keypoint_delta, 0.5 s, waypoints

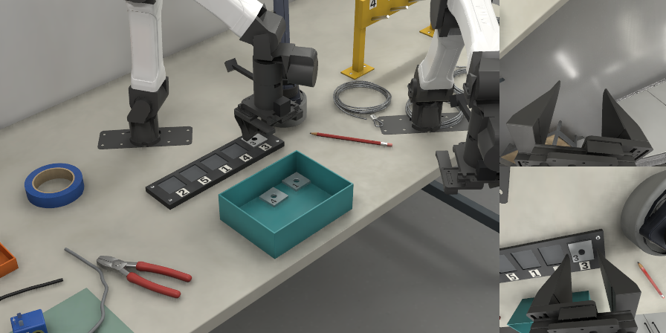R -22 968 1427, 0 100 1, 74 -1 67, 48. L 352 900 1150, 0 100 7, 100 0 -2, 75. Camera 1003, -2 60 80, 100 3 0

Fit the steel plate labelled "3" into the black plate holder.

R529432473511502497512499496 L500500500
